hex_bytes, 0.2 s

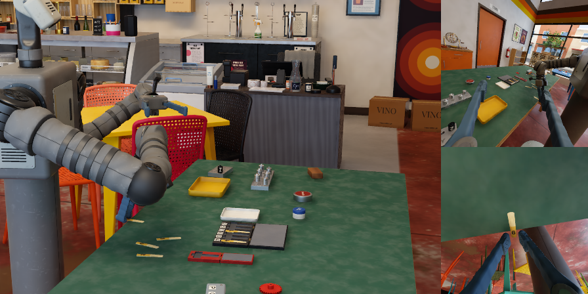R -280 644 1769, -35 93 10, -25 0 -97, 20. L -186 414 2184, 42 7 -91, -90 -5 -42, 124. Camera 659, 0 24 97, 100 0 0

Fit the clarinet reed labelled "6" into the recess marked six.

8097FF8177FB7F4800D6B800800800800800800000
